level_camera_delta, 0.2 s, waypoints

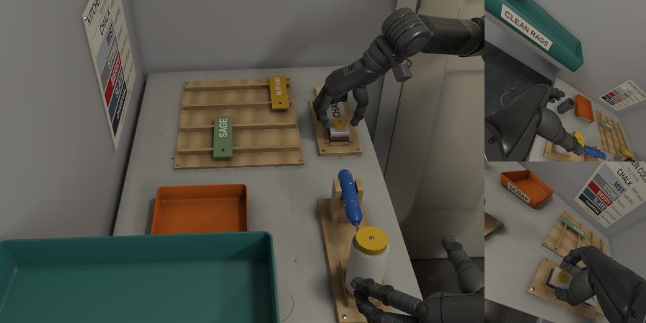R 186 670 895, 0 100 0, -100 0 6, 43, tips 14 19 125, 25 76 125, 6 77 125, -10 42 60, -22 40 54. L 171 488 373, -30 33 89, 91 -19 38, 96, tips 15 12 123, 21 -106 124, 4 -106 125, -13 -107 122, -28 -104 102. Base. Camera 721, -2 66 75, 100 3 0

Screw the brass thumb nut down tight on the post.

R500488499500500500501t500499500i498500500m500500500r500500504l500499504 L500500500 B500500500
